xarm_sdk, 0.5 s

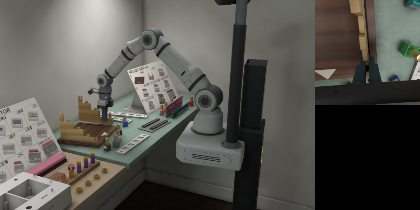R 654 -87 67, 5 0 -100, 8 -100 0, 5. Camera -242 1734 807, 29 -90 -31, -95 -31 1
arm.set_servo_cartesian([654.3, -86.6, 66.6, -180.0, -2.7, 4.6])
arm.set_gripper_position(42)

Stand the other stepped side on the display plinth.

arm.set_servo_cartesian([654.3, -88.4, 64.0, -180.0, -2.7, 5.4])
arm.set_gripper_position(3)
